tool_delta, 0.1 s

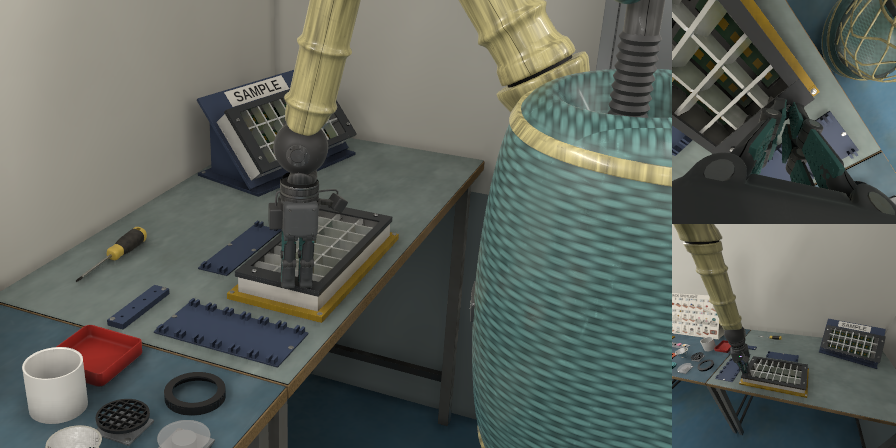R -54 719 1346, -3 100 -1, 15 0 -99, 8. Base. Camera 790, 1 42 91, 100 -2 0

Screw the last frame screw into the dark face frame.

R502493501502500548492 B500500500
